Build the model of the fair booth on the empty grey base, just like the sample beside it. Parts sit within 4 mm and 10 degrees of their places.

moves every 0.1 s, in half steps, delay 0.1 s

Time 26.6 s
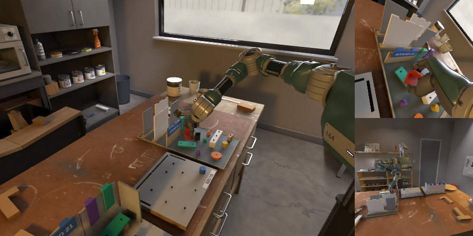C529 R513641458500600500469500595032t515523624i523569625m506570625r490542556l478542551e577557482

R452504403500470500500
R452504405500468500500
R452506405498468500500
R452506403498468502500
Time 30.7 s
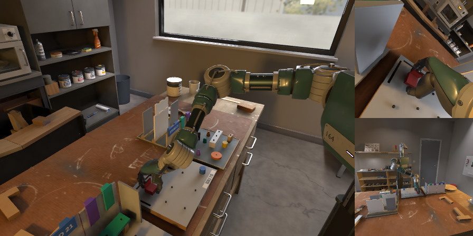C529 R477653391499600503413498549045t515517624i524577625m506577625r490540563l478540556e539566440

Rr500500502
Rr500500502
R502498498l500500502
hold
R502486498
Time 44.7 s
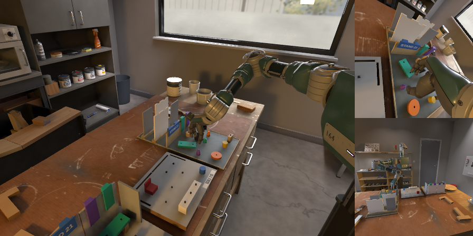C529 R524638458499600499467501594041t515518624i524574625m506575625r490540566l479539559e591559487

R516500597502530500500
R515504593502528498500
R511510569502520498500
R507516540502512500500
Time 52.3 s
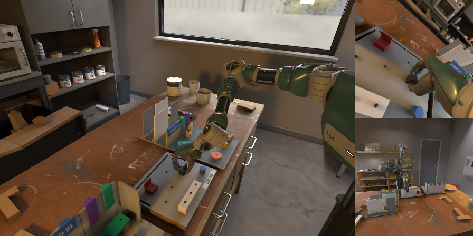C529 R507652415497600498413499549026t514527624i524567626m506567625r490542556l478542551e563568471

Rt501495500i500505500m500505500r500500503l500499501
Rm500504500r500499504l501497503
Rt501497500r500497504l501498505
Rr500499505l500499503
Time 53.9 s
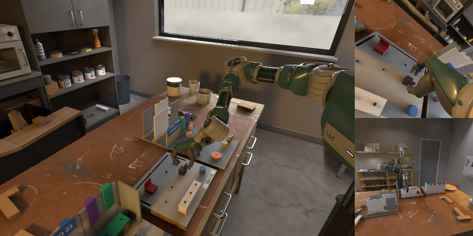C529 R507643415497600498413498549036t515521624i524572626m506572625r490540566l479539560e564564473

R502480498e504490506
Re502496502
R502498498
hold
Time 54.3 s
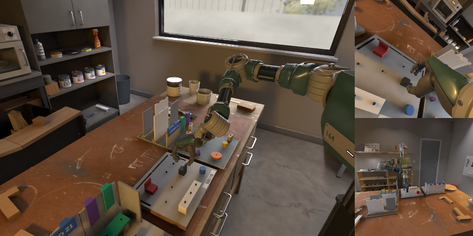C529 R507640415497600498413498549036t515521624i524572626m506572625r490540566l479539560e564562473

hold
R511490507i500499499m500499500
R522482518t500504500i500497500r500500499l500500499
R541484537500502500500t500501500l501500500
R556492554500504500500t500502500i500499500
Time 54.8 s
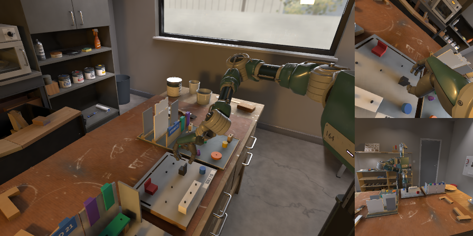C529 R509638417497600498413498549034t515522624i524571625m506572625r490540566l479539559e567561475

R567500565500504500500t501507499i499497499m500496499r500500499l500500499
R570504569500504498500t500499500i500499500m500500501r500500501l500500501
R572506569502504498500t500503500i500497500m500499500r500500499l500500499
R571506567t499498501i500501501m500499501r500500501l500500501
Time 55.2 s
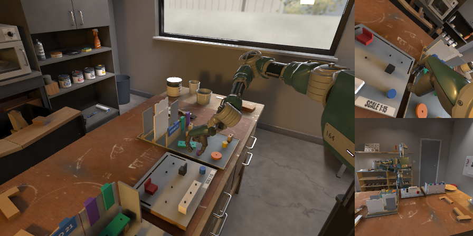C529 R524638433498600498415499552029t515526624i524568625m506570625r490540566l479539559e590560487

R572506569502504498500t500503500i500499500m500498500r499500500l500501500
R570506569t500499500i500501500m500499500r500500501l500500501
R572508569500504500500
R572508569500504500500e620480501
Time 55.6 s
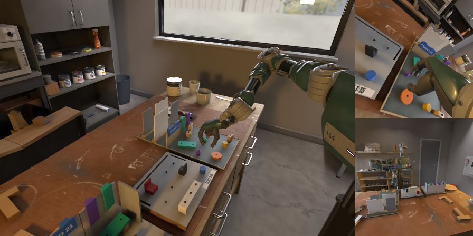C529 R539640448499600499416499554027t515526624i524568625m506569625r490540566l479539560e614556491

R572506569502504498500
R570506569502504498500e615480485
R570506569500504500500e614478475
R568508569500504500500
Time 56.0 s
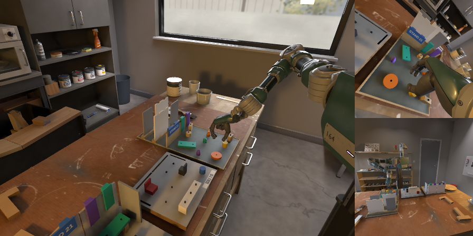C529 R552641462499600500417499556029t515525624i524568625m506569625r490540566l479539560e633553490

R565506565502504498500
R557506558
R543504543500502500500
R528504528500502500500
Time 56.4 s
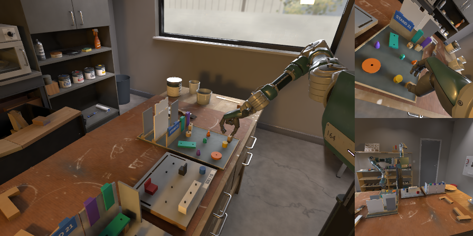C529 R568643477500600500419500558029t515525624i524568625m506569625r490540566l479539560e653546482

R513502511
R502500502
hold
hold
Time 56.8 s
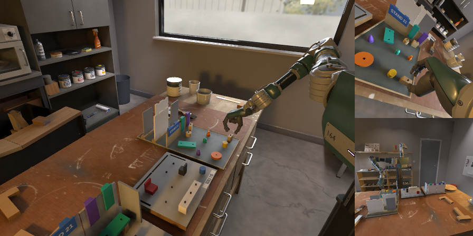C529 R570643480500600500419500559029t515525624i524568625m506569625r490540566l479539560e655545481

hold
R500500498
hold
R498500498
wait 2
R500500498
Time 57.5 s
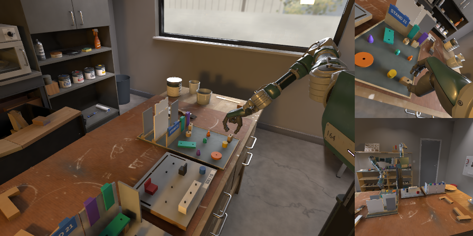C529 R570643480500600500419500559029t515525624i524568625m506569625r490540566l479539560e654545481

hold
R500502498
R500510498
R500522498
R498532498
R498538498
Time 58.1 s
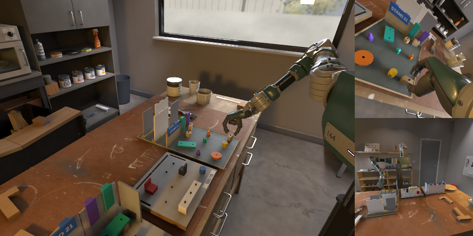C529 R570647480500600500419500559029t515525624i524568625m506569625r490540566l479539560e653548483

R500534498
R500524496
R500512498
hold
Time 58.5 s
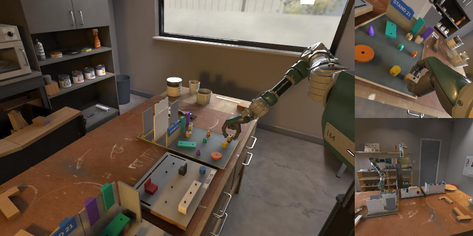C529 R570653480500600500419500559029t515525624i524568625m506569625r490540566l479539560e650551484

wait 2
Rt500505500i500495500m500495500
Rt500510500m500490500
Rt500504500i500495500m500495500
Rt500503500i500495500m500495500
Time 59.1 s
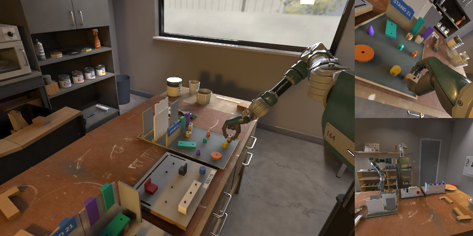C529 R570653480500600500419500559017t515531624i524564625m506562625r490540566l479539560e650551484

Rt500499500i500499500m500499500
Rt500505499i500498499m500497499r500500499l500500499
Rt501511497i499496498m500495498r500500497l501500497
Rt501514496i499494498m500494497
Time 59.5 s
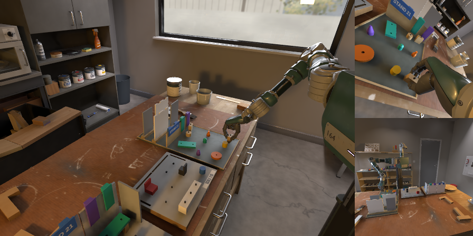C529 R570653480500600500419500559014t515532624i524562625m506560625r490540566l479539559e650551484

Rt501512496m500494497r500500497l501501497
Rm500493497r500500497l501500497
Rr500500497l500500498
Ri499494498r500500497l500500498
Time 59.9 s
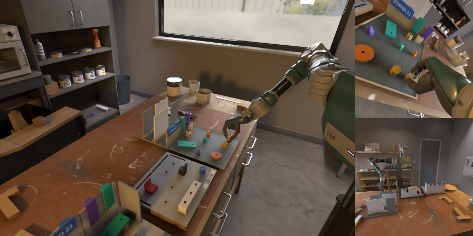C529 R570653480500600500419500559012t515534624i523561625m507560625r490540562l479539555e650551484

Rr500500497l500500498
R500490496
R498474496500498500500r500501497l500501498
R485456487500490500500
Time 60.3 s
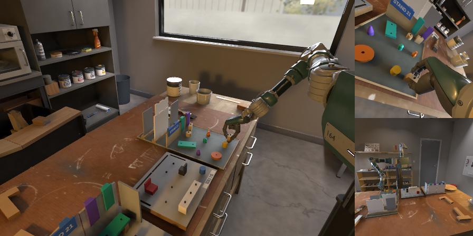C529 R570652480500600500419500559012t515534624i523561625m507560625r491540559l479539553e651549484

R464446473500474500500
R440452457500460500500r499501499l500501499
R424470446500448500500
R415488438500442500500
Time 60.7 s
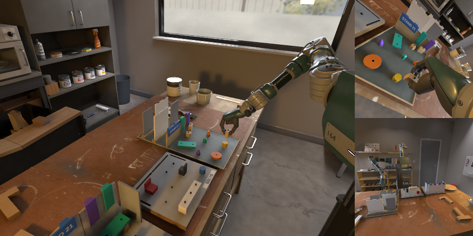C529 R561642474500600500408500539012t515534624i523561625m507560625r490541557l478541551e644544486

R413498439500440500500r500502499
R413500439500440502500
R413500439500440502500
R415500440500440502500
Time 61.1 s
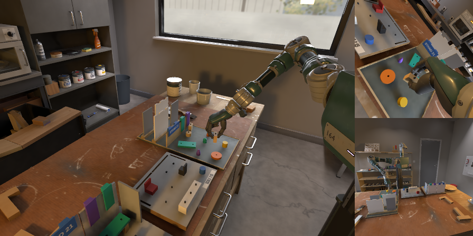C529 R544641462500600500400500501012t515534624i523561625m507560625r490543556l478541551e630545490

R417502440500440502500
R419502440500442502500
R417502438500440502500
R417502438500438502500
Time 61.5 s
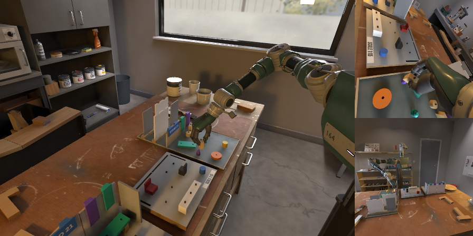C529 R523642448500600500412500453012t515534624i523561625m507560625r490543556l478541551e608558491

R417504436500438502500e402560478
R419506436500440502500e397554468
R423508440502444502500e399548460
R440514453502454502500
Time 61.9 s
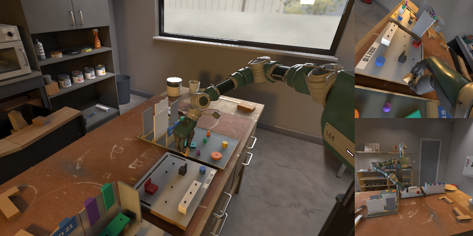C529 R505643435500600499441499420012t515534624i523561625m507560625r490543556l478541551e586571484

R463518469500470502500
R483516485500484502500
hold
R502500498
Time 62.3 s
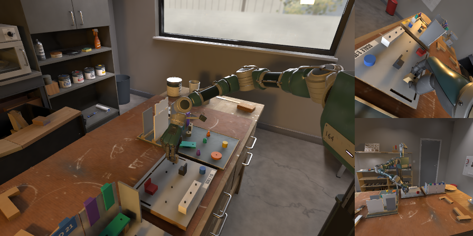C529 R497647429499600499457499409012t515534624i523561625m507560625r490543556l478541551e578575480

hold
hold
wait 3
R504496498
hold
